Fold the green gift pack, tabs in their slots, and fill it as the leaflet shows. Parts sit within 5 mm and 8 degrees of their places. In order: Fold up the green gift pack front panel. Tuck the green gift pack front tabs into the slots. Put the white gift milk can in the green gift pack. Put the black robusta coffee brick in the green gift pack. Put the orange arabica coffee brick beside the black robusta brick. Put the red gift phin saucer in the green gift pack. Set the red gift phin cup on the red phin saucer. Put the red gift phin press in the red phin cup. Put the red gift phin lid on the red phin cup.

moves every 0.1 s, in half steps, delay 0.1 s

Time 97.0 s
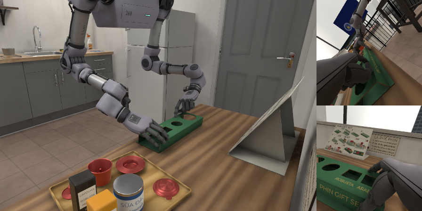C520 R499602436549584523576471442096t515488623i525601626m505615621r483618615l461599605e402539491 L537602490501593464567526570000t533422595i527388620m505460564r489462559l473464555e489546565

Li499507503
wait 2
R494508506t500502500i500499500m500496501r500498501 L492508506i499508503
R496506506t500499500i500499500m500500501r500499500 L494506504
R498504504i500501500m500501500r500501500 L496502504i499508503
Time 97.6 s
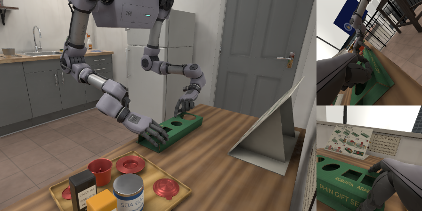C520 R498602436549584523576472442096t515488623i526602626m505616621r483618615l461599605e402539491 L536602490501593464567526570000t533422595i527389621m505460564r489462559l473464555e489546565

R498502502502500502500t500499499m500501499r500501499l500501499 L498500504
R500502502t500499499i500501500r500501499 L500500502i499507502
Rt500498499i500501500m500501499r500501499l500502499 L500500502
R502502500t500494497i501505497m500504496r499505496l499502499
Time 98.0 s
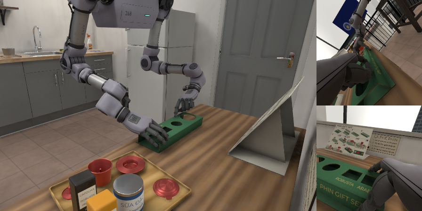C520 R498602436549584524576472441096t515487622i526603625m505618620r482620614l461598605e403539491 L536601490501594465567525570000t533422595i526392622m505460564r489462559l473464555e489546565

R502500498t500490496i501509494m500507493r499507494l497514491 Li500504501
R504500498t500487495i502521486m500509492r499510491l496516489
R504502498t500489495i502519486
R504504500502500504500i501512492m500502498r500503497 Li500503501
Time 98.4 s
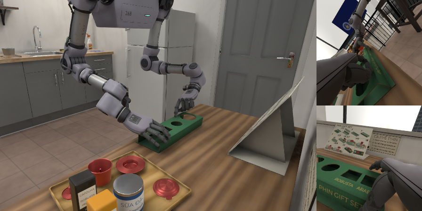C520 R499602436549584524576473441096t515478619i527616617m505626613r482628606l458611597e403539491 L536601490502594466567524570000t533422595i526392622m505460564r489462559l473464555e489546564

R504504500502500506500t500494496i500502499m500499501l499504496 L500502502
R506504500502500508500m500497502r500498502
R506504498502498508500t500501500i500500501m500498501l501498502
R506506498502498508500t500508503i500497502m500496503r501495504l501495504 Li500502501
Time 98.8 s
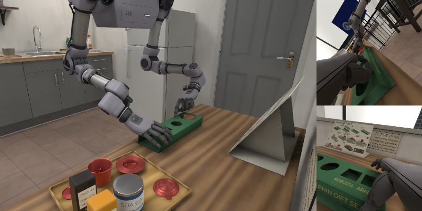C520 R500603436544586526578478441096t515470614i528622613m505625613r482629606l458614595e406540491 L537601490502594466567524570000t533422595i526392622m505460564r489462559l473464555e489546564

R506506498502500508500t500511505i499494505m500493505r501493506l501495504
Rt500502502i499490507m500490508r501490508l501495503 Li500501501
Rt500494497m500489508r501489508l501497502
Rt500498499i500499499m500501498r501493505l500502499
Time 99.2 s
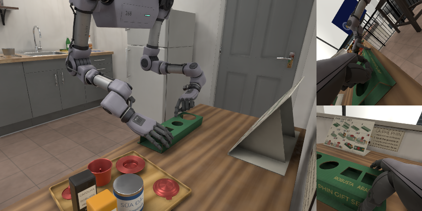C520 R501604435541587527579481441096t515477618i527617618m505618619r482621613l459608599e409541491 L537601490502594466567524570000t533422595i526391622m505460564r489462559l473464555e489546564

Rt500509504i500496500m500501497 Li500501500
Rt500521509i500492502m500500497r500497501
Rt500519507i500492503r500496502 Li500500499
Rt500510504i500492504m500496502l500498501
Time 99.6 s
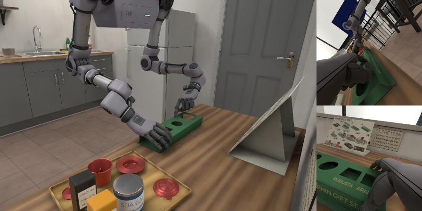C520 R500604435541587527579481441096t515484621i527615618m505616617r483616616l458610597e408541491 L537601490502594466568524570000t533422595i526391622m505460564r489462559l473464555e489546564

Rt500515502i499485506m500491505l501495503
Rt500515502i499484507m500490505r500495502l502493505
Rt500518503i499484507r500495502l501494504 Li500500501
Rt500517504i499484506r500495502
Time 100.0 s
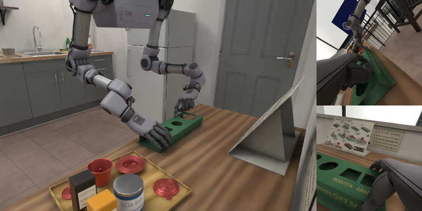C520 R501603435542587526578480441096t515486621i527613621m505613621r483614617l460604602e408541491 L537601490502594466568524570000t533422595i526391621m505460564r489462559l473464555e489546564

Rt500519504i499484505m500493502
R498506502502498504500t500521504i499484505
Rt500520504i499485505
Rt500517503i499488504m500494502
Rt500514503i500489504m500495502 Li500499500
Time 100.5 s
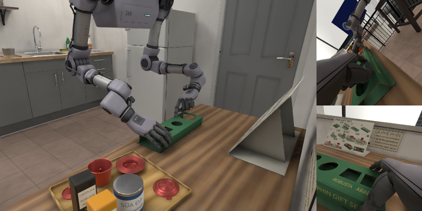C520 R501603435542587526578480441096t515486621i527613621m505613621r483614617l460602603e408541491 L537601490502594466568524570000t533422595i526391622m505460564r489462559l473464555e489546564

Rt500515503i499487504
Rt500527504i499481505m500491502r500495502
Rt500529504i499480506r500495502
Rt500531504i499479506m500490502r500494502l500499501
Rt500532504i499479506r500494502 Li500500499
Ri499478506r500494502
Ri499478506r500495502
Rt500532503i499478506r500495502
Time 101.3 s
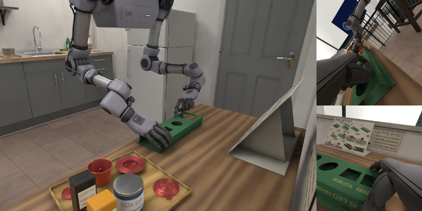C520 R501603435542587527578480441096t515486622i527612621m505613622r483613617l460601604e408541491 L537601490502594466568524570000t533422595i526390621m505460564r489462559l473464555e489546564

Ri499478506r500495502
Ri499478506r500494502
Ri499478506r500493503
Rt500530503i499478506r500493503
Ri499478506r500493503 Li500501501
Ri499479506m500490502r500492503
Ri499479506r500492503
R500500500500500500500i499479506r500492503
Ri499479506r500492503
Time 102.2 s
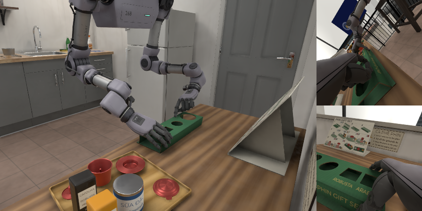C520 R500603435542587527578480441096t515487622i527612621m505613622r483614617l461601604e408541491 L537601490502594466568524570000t533422595i526390621m505460564r489462559l473464555e489546564

Rt499530503i500480506r500492503
Ri500480506r500492503
R500500500500500500500i500480505m500491501r500491503
Ri500480505r500491503
Ri500480505r500491503 Li500501500
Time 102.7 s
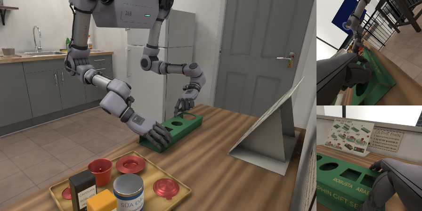C520 R501603435543586527578480441096t515487622i527612621m505613622r483613617l461601604e407541491 L537601490502594466568524570000t533422595i526390621m505460564r489462559l473464555e489546564

Ri500480505r500492503
Rt499528503i500481505m500492501r500492503
Rt500514503i500491503m500496501r500496502 L500500500
Rt500499500i500501500m500501500r500499500 L500496500
Rr500500499 L500492500
Ri500501499m500501499r500501499l500501499 L500488500
Rt500501500m500501499l500502499 L500482500
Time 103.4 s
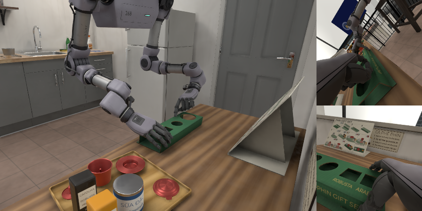C520 R500603435542586527578480441096t515484621i527614621m505615622r483614616l461601604e408541491 L537600490502594466568524570000t533422595i526390621m505460564r489462559l473464555e488546564

Rt500500499i500501498m500502498r500502499l499503498 L500478500
R500500500500500502500t500495497i501505497m500505496r499506496l499506496 L502474500500498500500i500499500
R500498502t500487494i501507494m500508493r499509493l498510492 L504470504500498502500
R500482502500500502500m500507495r499508494 L508468508502496504500
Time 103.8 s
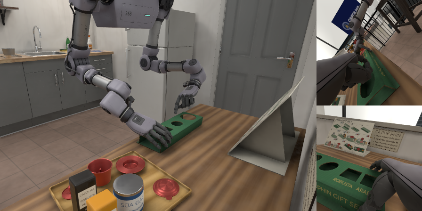C520 R500603435542587527579481441096t515482620i527617618m505618619r483618614l460603602e408541491 L537594491502594466567524570000t533422595i526390621m505460564r489462559l473464555e488546565

R500462500t500493498i500501499m500501500r500502499l498509493 L513470511502492506500
R498448490502508500500t500510504i499493505m500493505r501494505l502491506 L519472515502490510500
R493446480502518500500t500511505i499490507m500489507r501490508 L525474521505486512500
R490454464504530498500t500508503i499489507m500488507r501488508 L531476529505482512500
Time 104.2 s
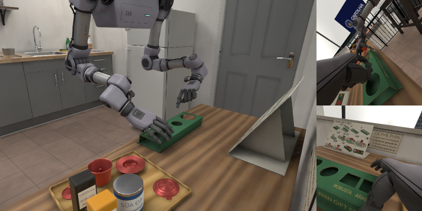C520 R500595434542587526576481438096t515480620i527617618m505619618r482620613l459606601e407540494 L540588493499595468561526575000t533422595i527389621m505460564r489462559l473464555e493546572

R486468449504544498500t500506503i499490506m500488506r501488507 L536478534505480516500
R481482439504552498500i499491505m500490504r501488505 L538480534505478518500
R481488435506556496500t500501501i499495503m500495502r501495502 L542480536507476518500
R479490431506560496500t500503501i500496501m500497500r500496501 L542482536507476518500
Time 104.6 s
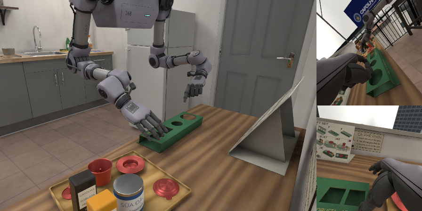C520 R497588422550585514552483416096t516488623i526604625m505605625r484606621l461600605e408539497 L548583501492596472545528585000t533422595i526389621m505460564r489462559l473464555e506542588

R479490429504562496500t500505501i500499500m500498500r500498500 L542482538507476518500
R483490431504560496500t500517504i500494502m500494500 L542482540507476518500
R485490431504558496500t499501500i500502499m500499500 L542482538507476518500
R483490427504562498500i500504499m500501500 L542484538505476520500
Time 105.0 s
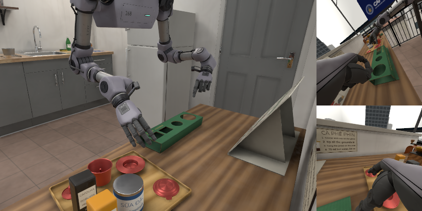C520 R492585406555583494510486401087t516497625i525598627m505600625r484603622l461600605e412541494 L556579509484596475525528593000t533422595i526389621m505460564r489462559l473464555e519532603

R483490429504562498500 L542484538505476518500
R483488429506562496500 L544482538507476518500
R483488427506560496500 L542480538507476520500
R483490427504560498500 L542482538507476520500
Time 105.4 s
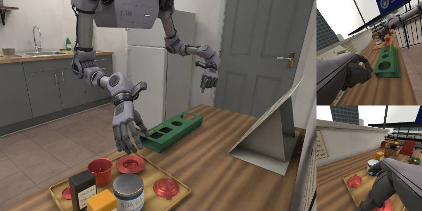C520 R488583390551582474466491406096t515491624i526602625m505603625r484603622l461600605e419545485 L565575517475594476504525597000t533422595i526389621m505460564r489462559l473464555e533517615

R485490429506560498500 L540484538507476518500
R485490427506562498500 L536484534507478516500
R485488427506560498500 L533486528505482514500
R485488429506558498500 L529488525505484512500
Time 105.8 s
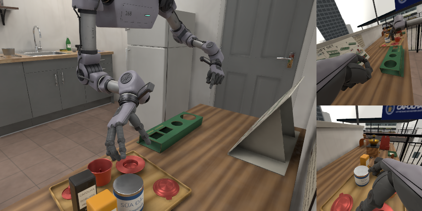C520 R484581377540582460433496426096t515491624i526602625m505603625r484603622l461600605e427548475 L572572524468592476487521597000t533422595i526389621m505460564r489462559l473464555e541505620

R487490437506554500500 L523490521502488510500
R490492448504542500500 L515494517502490508500
R492496462504530500500 L511496512502494506500
R493500480504516500500 L504498506
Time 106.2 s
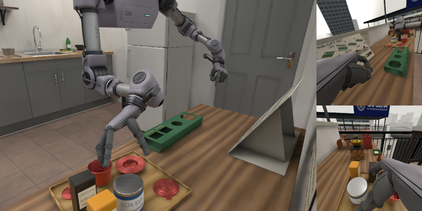C520 R481578363524583450410499456096t515491624i526602625m505603625r484603622l461600605e438548458 L577569529463590475476517596000t533422595i526389621m505460564r489462559l473464555e548494622

L502498502500498500500
R500500500
hold
hold
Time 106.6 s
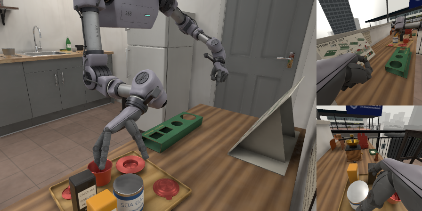C520 R480578360521584450407500462096t515491624i526602625m505603625r484603622l461600605e440547455 L578569529463589475474516595000t533422595i526389621m505460564r489462559l473464555e549492622

hold
hold
R502500498
hold
hold
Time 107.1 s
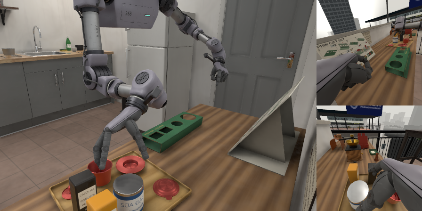C520 R480578360521584450407500462096t515491624i526602625m505603625r484603622l461600605e440547454 L578569529463589475474516595000t533422595i526389621m505460564r489462559l473464555e549492622

hold
R504514494
R507528486
R513540477
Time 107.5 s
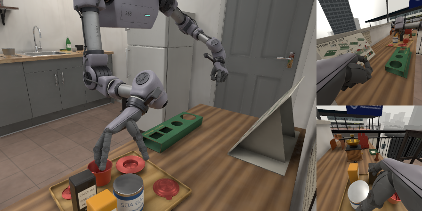C520 R481580359521584450407500462096t515491624i526602625m505603625r484603622l461600605e441547453 L578569529463589475474516595000t533422595i526389621m505460564r489462559l473464555e549492622

R515548471
R513544473
R507534480t500504501m500498500r500498500l500499501
R504520490t500508501i500496500m500495500r500495500l501496502
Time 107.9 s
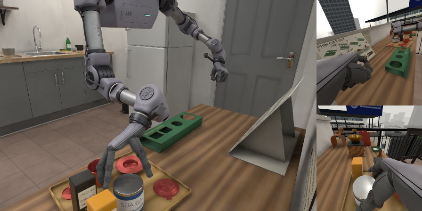C520 R483590353521584450407500462096t515491624i526602625m505603625r484603622l461599605e445546449 L578569529463589475474516595000t533422595i526389621m505460564r489462559l473464555e549492622

R502508496t500511501i499493500m500492500r501492500l501494503
Rt500511500i499491500m500490500r501490500l502492503
R500502500t500510500i499491500m500489500r501489500l502491503
Rt500508500i499490500m500489500r501489500l502491502
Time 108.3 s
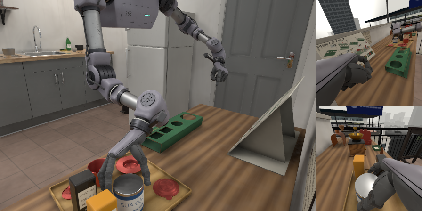C520 R484592352521584450407500462078t515502625i525595626m505595625r485595622l462593607e445546448 L578569529463589475474516595000t533422595i526389621m505460564r489462559l473464555e549492622

Rt500504500i499491500m500499500r500495500l501494501
Rt501510500i500499500m500498500l500499500
Rt501522498i500495500m500496499
Rt502531496i499490500m500492499
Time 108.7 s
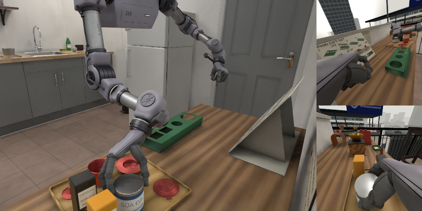C520 R484592352521584450407500462069t515506625i524589626m505590625r486586622l464585609e446546448 L578569529463589475474516595000t533422595i526389621m505460564r489462559l473464555e549492622

Ri499488500
Rt502529496i499484500m500487499r500498500l500499500
Rl500498500
hold
Rm500487499
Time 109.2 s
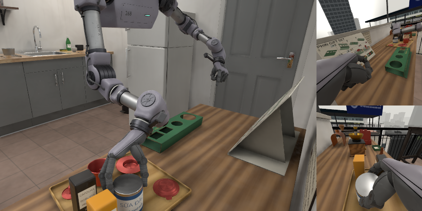C520 R484592352521584450407500462067t514509625i524590626m505591625r486585622l464584609e446546448 L578569529463589475474516595000t533422595i526389621m505460564r489462559l473464555e549492622

Rr500496500
hold
R502498502
R502494502
R500486500
R500470498
R500452498
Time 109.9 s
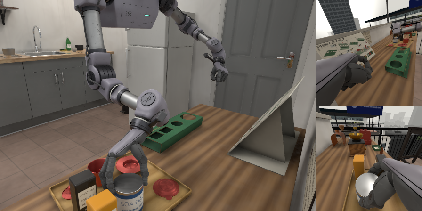C520 R484591353521584450407500462067t514509625i524589626m505591625r486584622l464584609e445546448 L578569530463589475474516595000t533422595i526389621m505460564r489462559l473464555e549492622

R500426498
R500408498t504530496
R500394498
R500386498
